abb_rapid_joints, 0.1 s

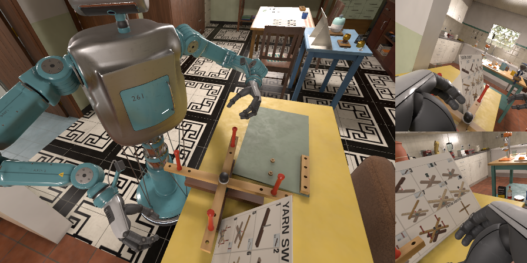R joints 64 65 -86 120 6 -44 141, 520 -206 141, 40 66 -64, 85 -52 0, 39, tips 15 20 124, 21 74 125, 4 74 125. L joints -13 57 17 125 110 -47 23, 378 229 247, -9 -91 -42, -99 11 -4, 58, tips 15 -10 124, 21 -84 125, 4 -84 125. Torso joints 362. Base. Camera 759 -207 678, -60 41 -69, 59 81 -4
T_ROB_R: MoveAbsJ [63.7,64.6,-86.0,120.3,6.2,-43.9,140.9], vmax, fine, tool0;
T_ROB_R: g_MoveTo 39.1;
T_ROB_R: Set_thumb [15.0,20.0,124.3];
T_ROB_R: Set_index [20.7,74.3,125.2];
T_ROB_R: Set_middle [4.0,74.0,124.9];
T_ROB_L: MoveAbsJ [-13.1,57.3,17.2,125.0,110.1,-47.2,23.3], vmax, fine, tool0;
T_ROB_L: g_MoveTo 58.2;
T_ROB_L: Set_thumb [14.8,-10.5,124.4];
T_ROB_L: Set_index [20.7,-83.6,125.2];
T_ROB_L: Set_middle [4.2,-83.7,125.0];
Set_torso [362.2];
Set_base [0.0,0.0,0.0];

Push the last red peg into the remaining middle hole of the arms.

T_ROB_R: g_MoveTo 39.0;
T_ROB_R: Set_thumb [14.9,20.1,124.3];
T_ROB_R: Set_index [20.7,74.8,125.2];
T_ROB_R: Set_middle [4.0,74.1,124.9];
T_ROB_L: MoveAbsJ [-13.1,58.6,23.8,122.3,115.1,-52.4,22.9], vmax, fine, tool0;
T_ROB_L: g_MoveTo 60.0;
T_ROB_L: Set_thumb [14.9,-9.7,124.3];
T_ROB_L: Set_index [20.7,-84.3,125.2];
T_ROB_L: Set_middle [4.3,-84.2,125.0];
Set_base [-0.1,0.0,0.0];
